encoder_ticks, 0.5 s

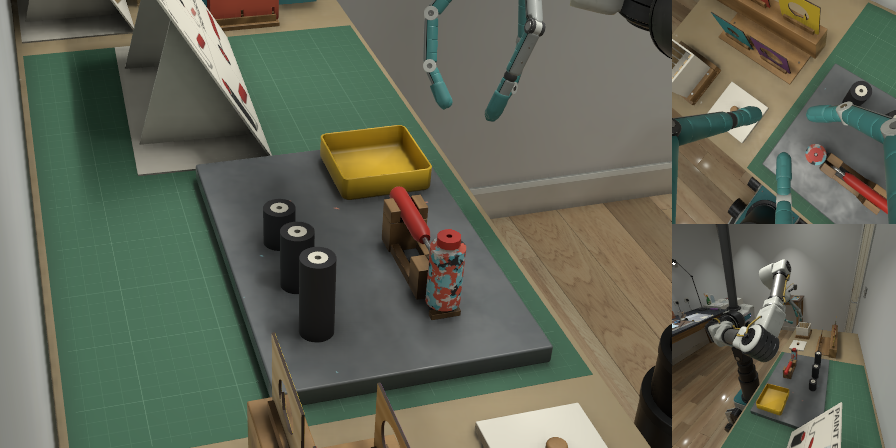R joints 105 29 -53 118 -83 99 -2, 405 43 315, 33 40 -86, 13 -92 -38, 49, tips 0 -30 200, 27 15 200, -27 15 200. Torso joints 269. Camera 825 937 831, -25 -79 -56, -96 28 2
3247,2382,1445,3391,1103,3174,2023,49,0,-30,200,27,15,200,-27,15,200,269

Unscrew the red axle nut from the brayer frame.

3290,2387,1267,3314,1184,3197,2159,45,0,-29,200,25,14,199,-25,14,199,270
